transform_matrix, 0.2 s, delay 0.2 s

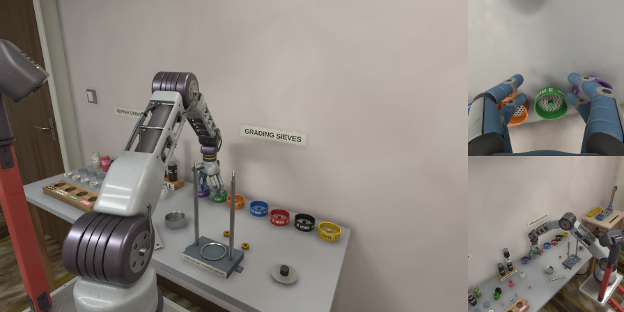R 891 197 68, 0 1 -100, 25 97 1, 71, tips 18 -44 147, 18 43 147, -18 42 147, -18 -43 147. Base. Camera 6 -414 599, 83 46 -32, 49 -87 3
matrix: -0.970 0.245 -0.001 0.891 0.245 0.969 0.006 0.197 0.002 0.005 -1.000 0.068; gripper: 0.071; thumb: 0.018 -0.044 0.147; index: 0.018 0.043 0.147; middle: -0.018 0.042 0.147; ring: -0.018 -0.043 0.147
base: 0.000 0.000 0.000

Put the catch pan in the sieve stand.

matrix: -0.740 0.673 -0.004 0.789 0.673 0.740 -0.004 0.208 0.000 -0.006 -1.000 0.073; gripper: 0.082; thumb: 0.018 -0.049 0.147; index: 0.018 0.049 0.147; middle: -0.018 0.049 0.147; ring: -0.018 -0.049 0.147
